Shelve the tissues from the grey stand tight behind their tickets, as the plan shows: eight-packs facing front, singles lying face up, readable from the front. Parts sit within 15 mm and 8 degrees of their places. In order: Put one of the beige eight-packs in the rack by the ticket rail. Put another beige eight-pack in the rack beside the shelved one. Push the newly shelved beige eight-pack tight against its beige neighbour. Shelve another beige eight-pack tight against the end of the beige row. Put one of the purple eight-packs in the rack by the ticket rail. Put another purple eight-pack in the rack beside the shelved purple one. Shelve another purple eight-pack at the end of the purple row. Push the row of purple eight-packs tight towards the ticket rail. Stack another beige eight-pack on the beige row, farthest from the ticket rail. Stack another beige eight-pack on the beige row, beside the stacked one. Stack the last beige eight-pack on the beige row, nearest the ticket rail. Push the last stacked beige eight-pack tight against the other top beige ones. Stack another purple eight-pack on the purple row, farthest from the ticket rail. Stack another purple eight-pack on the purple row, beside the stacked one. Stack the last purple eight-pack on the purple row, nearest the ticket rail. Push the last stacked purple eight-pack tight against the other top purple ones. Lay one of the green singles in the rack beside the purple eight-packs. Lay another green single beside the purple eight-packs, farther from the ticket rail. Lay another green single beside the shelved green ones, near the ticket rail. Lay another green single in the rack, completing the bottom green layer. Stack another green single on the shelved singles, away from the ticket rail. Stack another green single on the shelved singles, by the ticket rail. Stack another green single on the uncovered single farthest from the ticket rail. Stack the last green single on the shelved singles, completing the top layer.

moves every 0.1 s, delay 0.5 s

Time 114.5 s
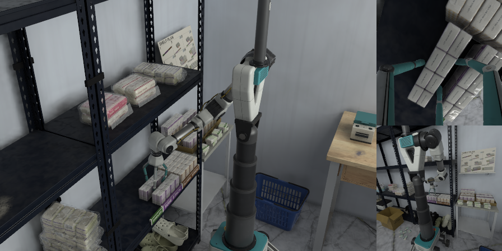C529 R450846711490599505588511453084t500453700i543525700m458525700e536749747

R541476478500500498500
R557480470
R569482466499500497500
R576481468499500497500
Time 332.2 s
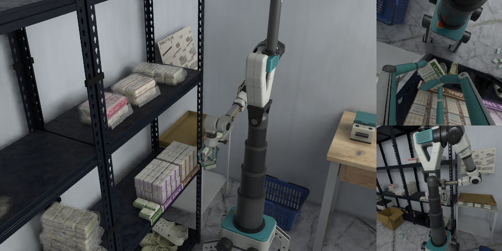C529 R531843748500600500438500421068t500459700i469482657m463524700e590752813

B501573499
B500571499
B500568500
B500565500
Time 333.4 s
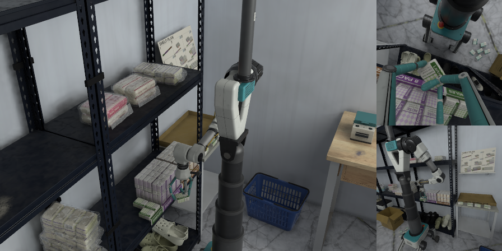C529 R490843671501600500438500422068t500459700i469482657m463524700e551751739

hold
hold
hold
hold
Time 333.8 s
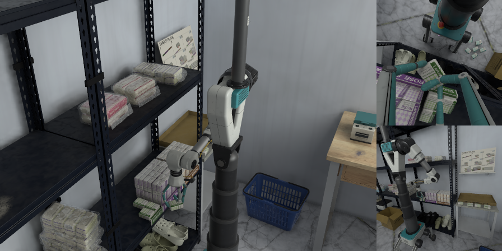C529 R482843658501600500438500422068t500459700i469482657m463524700e543751725

hold
hold
R490499482500511500500
R478499468500524500500
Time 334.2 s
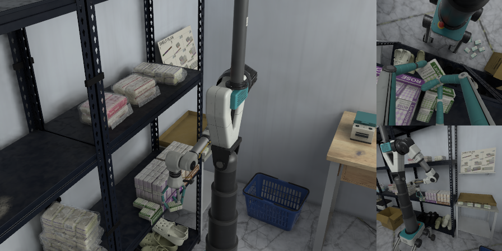C529 R482843657500600500438500422068t500459700i469482657m463524700e542751723

R463499458501539500500
R451499459501549500500
R439499472501555500500
R430499489501555500500
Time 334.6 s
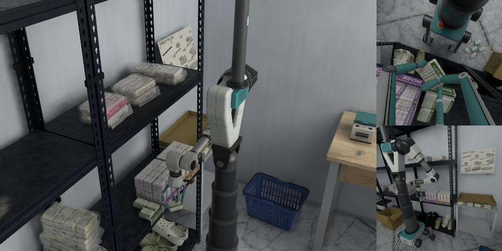C529 R482843657500600500438500422068t500459700i469482657m463524700e542751722

R424499508501543501500e461498464
R421499523501528501500
R420499534500515501500
R421499539
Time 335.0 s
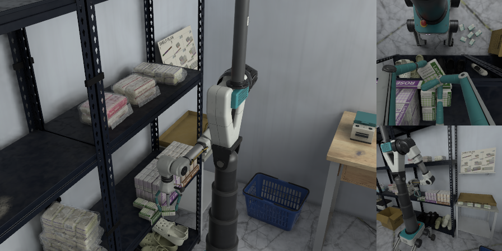C529 R472843647501600500416500446068t500459700i469482657m463524700e537757709

R428501537
R439504532
R458513524
R476522516
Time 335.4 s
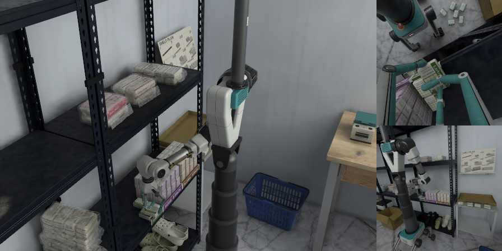C529 R447844648501600501400501495068t500459700i469482657m463524700e525758695

R490527510
R497525506
R500517503
R501509501
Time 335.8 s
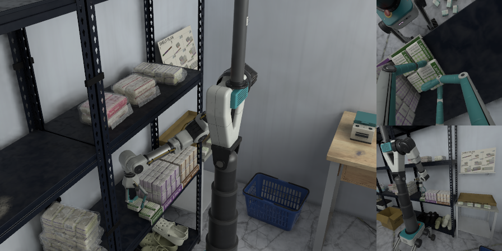C529 R427844659501600500400501499068t500459700i469482657m463524700e509751692

hold
hold
hold
Rt500493500m490506500
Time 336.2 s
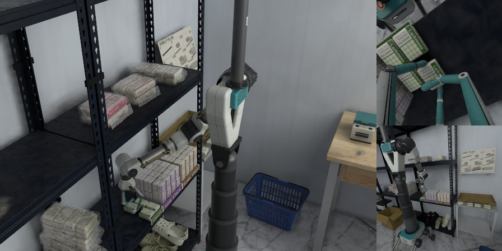C529 R421853663501600500400501499068t500459700i469482657m463524700e503748687

Rt500490500m483510500
Rt500487500m478513499
Rt500496500m492505499
Rt500504500m505496500
Rt500506500m509493500
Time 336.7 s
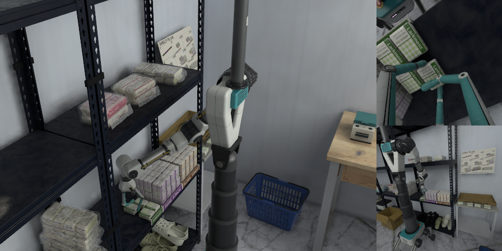C529 R420854664500600500400500499068t500459700i469482657m463524700e503748686

Rt500504500m506494500
Rm503497500
hold
hold
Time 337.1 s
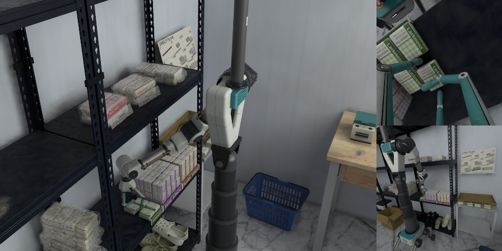C529 R421854664500600500400500499090t500447700i469482657m444535700e503748686

R500487499
R498477500501500501500e502499514
R490475504502499503500
R481480509503499506500
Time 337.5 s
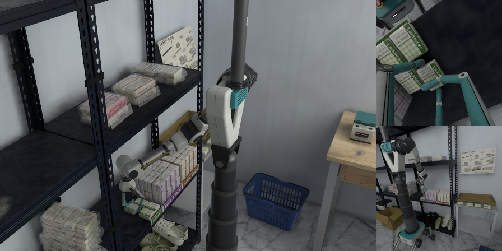C529 R421854664500600500400500499079t500453700i469482657m453527700e503748686

R468486514505499509500
R457489518507499512500
R454491519507499513500
R458496517507499512500
R470505513505499509500
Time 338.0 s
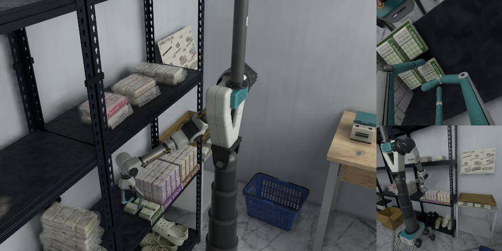C529 R420849664499600501400499499078t500453700i469482657m453527700e504748689

R484514506503499506500
R499516500
R509513494
R518508491
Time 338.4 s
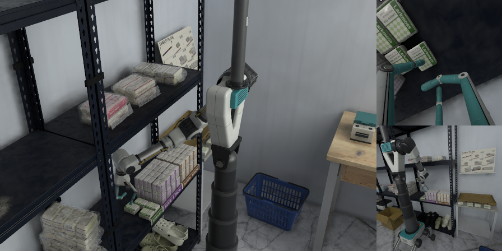C529 R408846670489599506401489497078t500453700i469482657m453527700e500746689

R521503489
R517501491
R510498494
R504490497e502500509
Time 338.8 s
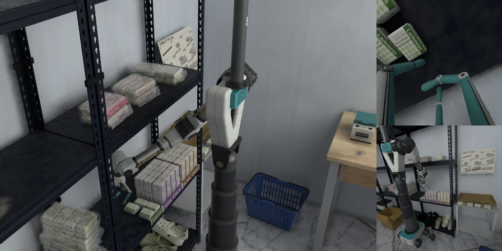C529 R400849673481598510402482496078t500453700i469482657m453527700e497744685

R500481499
R498475500
R498474501
R499480499
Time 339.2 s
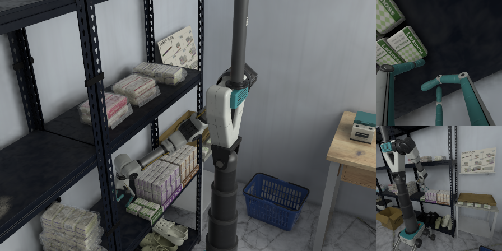C529 R405851671480597511402481495078t500453700i469482657m453527700e502747687

hold
hold
R500498499
hold
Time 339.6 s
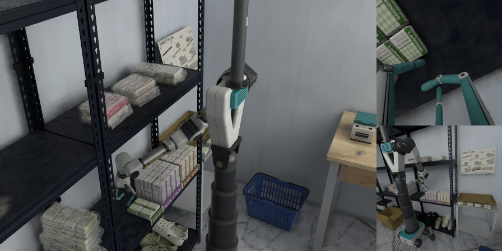C529 R406847670480597511402480495078t500453700i469482657m453527700e503748690

hold
R516499491500496499500
R533499482500492497500
R553500472500487494500e528514516
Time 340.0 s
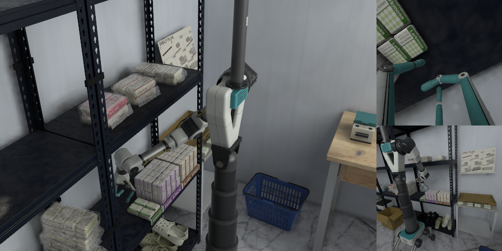C529 R405842670480597511402481495078t500453700i469482657m453527700e503747692

R565499465500483492500e531514517
R573499461499479490500e532513517
R576499460499477489500e531512516
R578499459498474489500
R578500460498473489500
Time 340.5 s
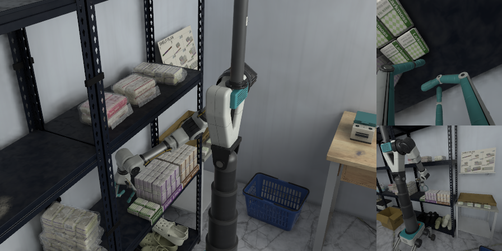C529 R409842668481598510402482493078t500453700i469482657m453527700e505749693

R579499464497471490500
R580500471498471491500
R579500487498471494500e533501530
R576500506499471496500
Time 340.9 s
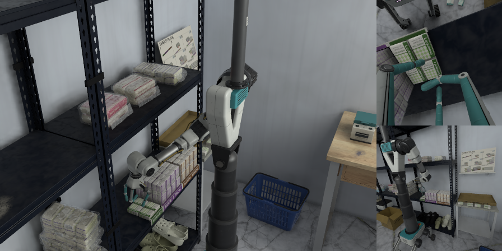C529 R430842657488599506404490473078t500453700i469482657m453527700e516753699

R568499531500471498500
R560499550500470499500
R552499564500470499500
R545499569500470499500
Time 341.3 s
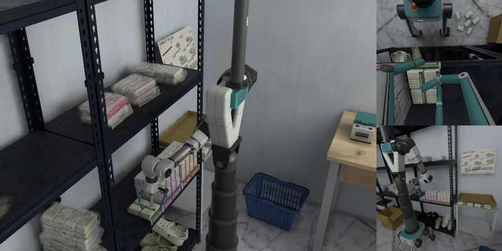C529 R455842645497600502416498446078t500453700i469482657m453527700e525756703

R537498564500474499500
R530498552500479499500e525467545
R519498533500487499500
R510499517
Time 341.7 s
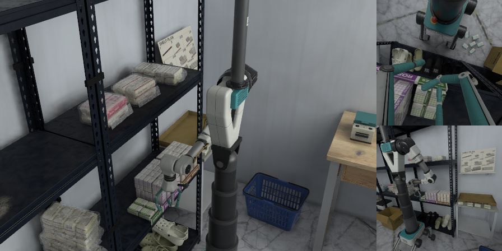C529 R475843649499600501434500425078t500453700i469482657m453527700e537754717

hold
hold
hold
hold
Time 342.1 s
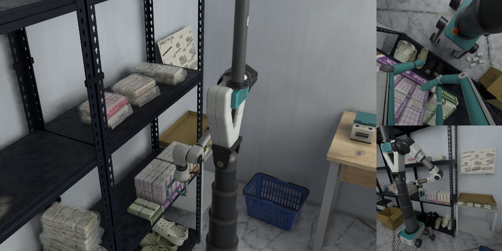C529 R490842671499600500463500407078t500453700i469482657m453527700e548743735

hold
B500499500
B500495500
B500488500
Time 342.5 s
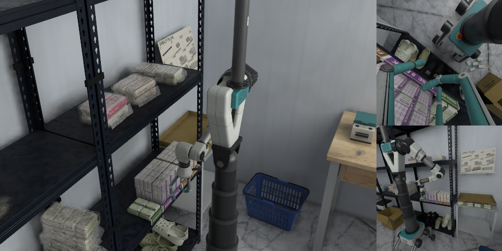C529 R492842676500600500468500405078t500453700i469482657m453527700e550740739

B500479500
B500470500
B500462501
B500456501
B500450500
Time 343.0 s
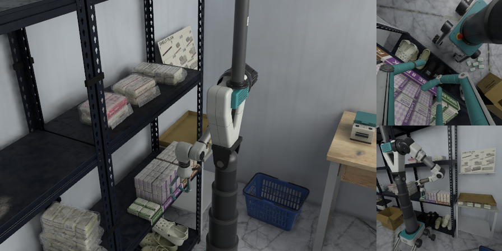C529 R493842676500600501468501405078t500453700i469482657m453527700e550740739

B500445500
B500440501
B500436501
B500433500
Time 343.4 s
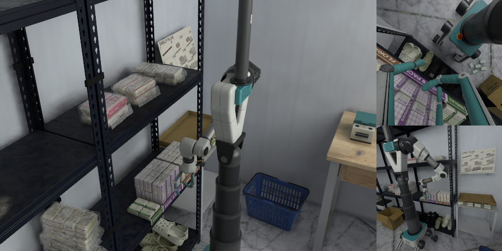C529 R499842688500600501468501405078t500453700i469482657m453527700e556740750

B500431500
B500431501
B500432501
B500434500
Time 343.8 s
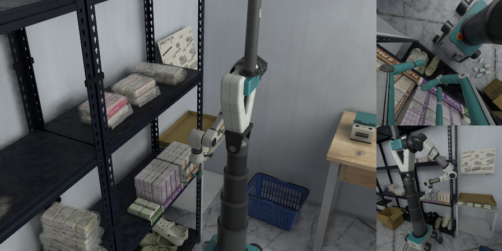C529 R511842710500600501468501405078t500453700i469482657m453527700e567740771

B500436500
B500440501
B500445501
B500452500
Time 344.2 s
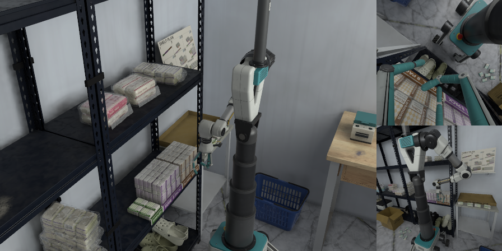C529 R524842736500600500468500405078t500453700i469482657m453527700e580740796

B500458500
B500465500
B500473500
B500482500
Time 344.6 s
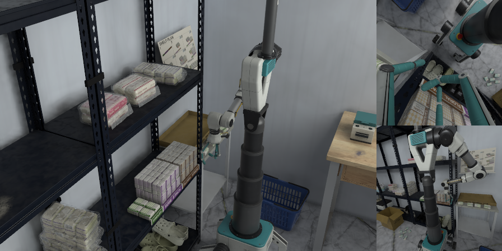C529 R537842760500600500469500405078t500453700i469482657m453527700e593740820

B500490500
hold
hold
hold
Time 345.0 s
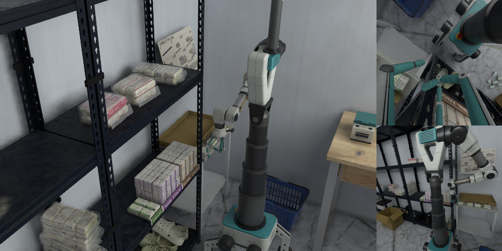C529 R545842775500600500469500405078t500453700i469482657m453527700e601740836

hold
hold
R500499519500497500500
R497499538500493500500
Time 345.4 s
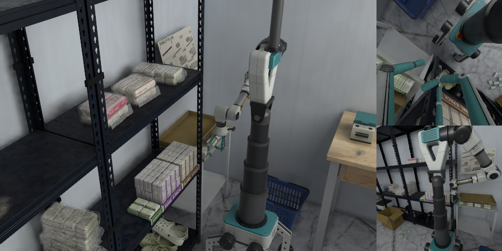C529 R546842778500600500469500405078t500453700i469482657m453527700e603741841

R495499560500487500500
R494500574500483500500
R493499583499480500500
R493499586499479500500
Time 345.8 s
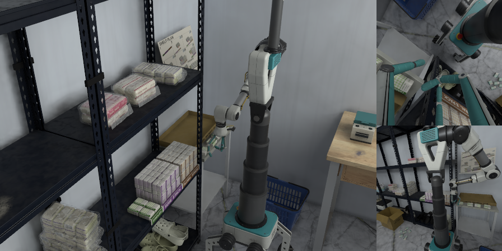C529 R546842778500600501469501405078t500453700i469482657m453527700e603740841

R493499586500481500500
R493499582500485500500
R494502567500490501500
R496505549
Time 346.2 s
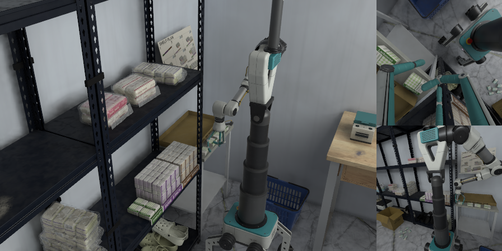C529 R545843796500600501482501402078t500453700i469482657m453527700e606733848

R498505528
hold
hold
hold
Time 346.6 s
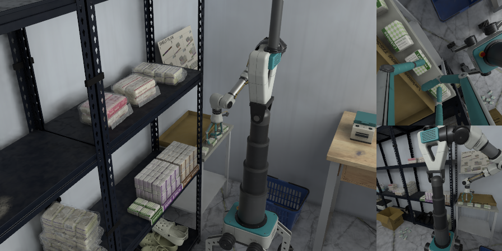C529 R543843822500600500501500400078t500453700i469482657m453527700e610721857

hold
R500499499
R500500499
R500508499e495502499
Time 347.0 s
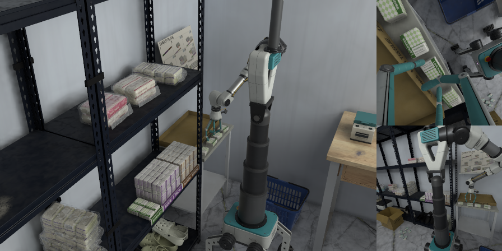C529 R542845832500600499504499400078t500453700i469482657m453527700e611718859

R501517499501501499500
R501523500
R501524500
R501518500
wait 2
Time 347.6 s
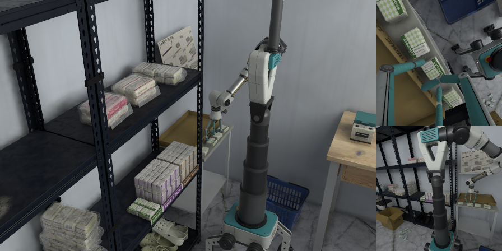C529 R542845832500600500504500400078t500453700i469482657m453527700e611718859

hold
hold
hold
Rt500507500m512493500
